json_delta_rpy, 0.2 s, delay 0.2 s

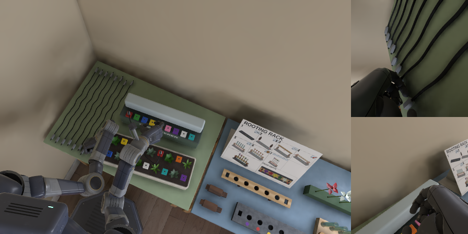R 569 -88 311, 56 44 -70, 62 -79 0, 13, tips 18 27 107, 17 67 108, 6 44 74, -10 40 66, -21 39 59. L 370 168 1, -54 -22 -81, 25 -96 10, 13, tips 18 -27 106, 17 -66 107, 6 -44 74, -10 -40 66, -22 -39 59. Base. Camera 200 -272 1477, 36 7 -93, 40 -91 8

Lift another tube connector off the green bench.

{"left": {"grip": 0.07, "thumb": {"thumb_x": 0.0, "thumb_y": -2.0, "thumb_z": 0.0}, "index": {"index_x": -0.1, "index_y": 2.4, "index_z": -0.2}}}
